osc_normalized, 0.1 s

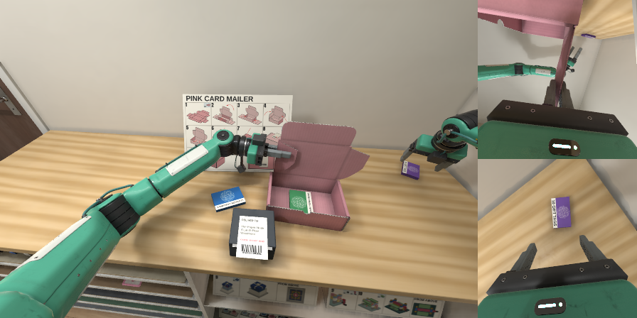R 699 -598 103, 36 -19 -91, -46 -89 0, 90. L 639 -117 168, -14 -99 -4, 99 -15 4, 8. Base. Camera 139 4 555, 76 5 -64, 7 -100 0

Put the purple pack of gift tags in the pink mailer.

[0.090, -0.100, -0.066, -0.005, 0.005, -0.039, -0.63, 0.000, 0.000, 0.000, 0.000, 0.000, 0.000, 1.00, 0.000, 0.000, 0.000]
